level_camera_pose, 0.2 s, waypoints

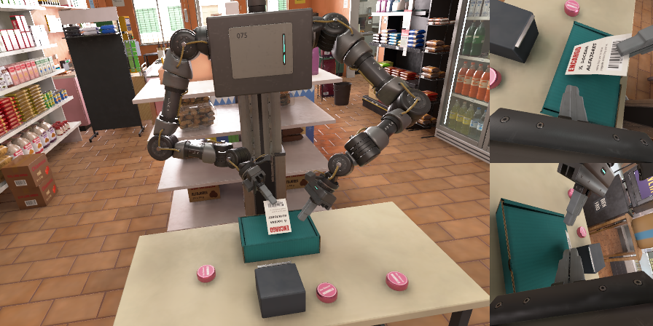R 48 577 915, 54 52 -66, 6 -81 -58, 0. L 140 612 866, -60 79 -13, -21 0 98, 0. Base. Camera 736, -3 42 91, 100 8 0
R512644479554552434506419442000 L535653466440579487479500598000 B500500500

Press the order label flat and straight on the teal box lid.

R512647479554552434506419441000 L533653466440579488480500598000
